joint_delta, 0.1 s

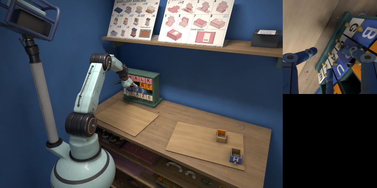R joints -20 43 76 -15 37 32, 653 211 147, 37 0 -93, 93 -2 37, 71, tips 0 -43 146, 37 22 146, -38 22 147. Torso joints 307. Base. Camera -456 -703 871, 72 52 -47, 56 -83 -6

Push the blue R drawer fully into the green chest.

R504525454505517492499t500500500i500500500m500500500 B500500500
